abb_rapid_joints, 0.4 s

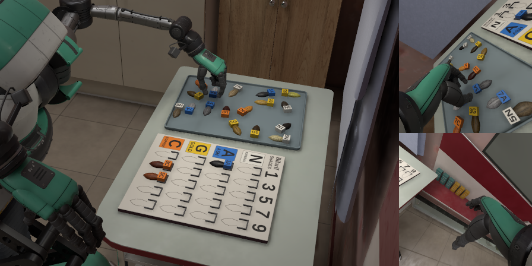R joints 142 82 -74 113 -84 104 -148, 420 -350 329, 0 0 -100, 100 0 0, 96, tips 15 -12 123, 21 106 124, 4 106 125, -13 107 122, -28 104 102. L joints 98 109 -84 113 92 -49 -1, 462 488 49, 4 0 -100, -100 9 -4, 16, tips 15 -25 124, 15 -69 125, 6 -44 74, -9 -41 66, -21 -40 60. Torso joints 137. Base. Camera 752 -830 950, -19 76 -62, 97 26 2
T_ROB_R: MoveAbsJ [142.0,82.5,-74.1,113.4,-83.9,103.9,-148.3], vmax, fine, tool0;
T_ROB_R: g_MoveTo 96.0;
T_ROB_R: Set_thumb [15.0,-12.0,123.1];
T_ROB_R: Set_index [21.1,105.6,124.2];
T_ROB_R: Set_middle [4.0,106.3,125.3];
T_ROB_R: Set_ring [-12.5,106.7,121.6];
T_ROB_R: Set_little [-28.1,104.4,102.2];
T_ROB_L: MoveAbsJ [97.7,108.5,-83.8,112.6,92.5,-48.7,-1.4], vmax, fine, tool0;
T_ROB_L: g_MoveTo 16.0;
T_ROB_L: Set_thumb [14.7,-25.1,124.3];
T_ROB_L: Set_index [15.1,-68.6,125.3];
T_ROB_L: Set_middle [6.2,-43.5,74.1];
T_ROB_L: Set_ring [-9.5,-40.5,66.3];
T_ROB_L: Set_little [-21.0,-39.5,59.7];
Set_torso [136.8];
Set_base [0.0,0.0,0.0];

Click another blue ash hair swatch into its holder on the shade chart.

T_ROB_L: MoveAbsJ [96.3,109.5,-85.5,115.6,90.0,-45.0,1.2], vmax, fine, tool0;
T_ROB_L: Set_thumb [14.9,-25.2,124.3];
T_ROB_L: Set_index [14.9,-68.1,125.2];
T_ROB_L: Set_middle [6.1,-43.3,73.7];
T_ROB_L: Set_ring [-9.5,-40.6,66.5];
T_ROB_L: Set_little [-20.8,-39.5,59.7];
